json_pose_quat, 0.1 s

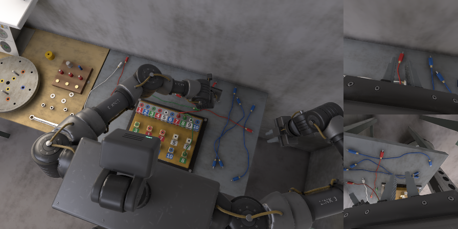R 413 -382 196, -13 28 -95, -91 -42 0, 21. L 616 -86 91, 70 -4 -72, -6 -100 -1, 22. Base. Camera 83 -101 1238, 27 13 -95, 32 -95 -4
{"right": {"position": [0.413, -0.382, 0.196], "rotation": [0.085, -0.832, 0.532, 0.131], "gripper": 0.021}, "left": {"position": [0.616, -0.086, 0.091], "rotation": [0.008, 0.926, -0.029, 0.376], "gripper": 0.022}, "base": [0.000, 0.000, 0.000]}

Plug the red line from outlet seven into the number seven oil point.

{"right": {"position": [0.412, -0.381, 0.196]}, "left": {"position": [0.613, -0.086, 0.081], "rotation": [0.035, 0.901, -0.074, 0.426]}}
